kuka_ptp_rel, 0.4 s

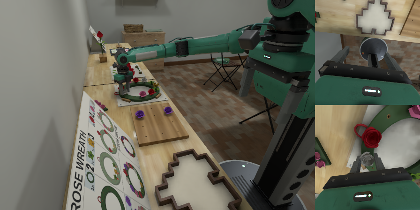R joints 69 50 -71 62 77 -86 61, 696 -500 48, 0 0 -100, -77 -64 0, 39. L joints 106 52 -80 128 -68 101 -100, 409 199 326, 0 0 -100, 0 -100 0, 110. Torso joints 578. Camera 715 478 520, -19 -84 -51, -98 22 1

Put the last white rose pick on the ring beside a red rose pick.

R: PTP_REL {A1 0.00, A2 -0.11, A3 -0.02, A4 -0.19, A5 -0.01, A6 -0.04, A7 -0.10}
R: GRIP(54.4)
